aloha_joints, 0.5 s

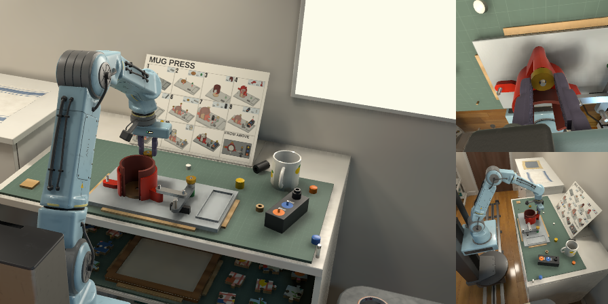R joints -10 26 -11 96 -13 69 -27, 568 23 976, 0 0 -100, 10 -99 0, 26. Torso joints 442. Base. Camera -823 -572 1762, 86 22 -46, 27 -96 5
[-0.179, 0.453, -0.188, 1.667, -0.232, 1.205, -0.475, 0.36, 0.442, 0.000, 0.000, 0.000]

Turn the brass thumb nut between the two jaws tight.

[-0.188, 0.459, -0.203, 1.659, -0.226, 1.210, -0.417, 0.22, 0.442, 0.000, 0.000, 0.000]
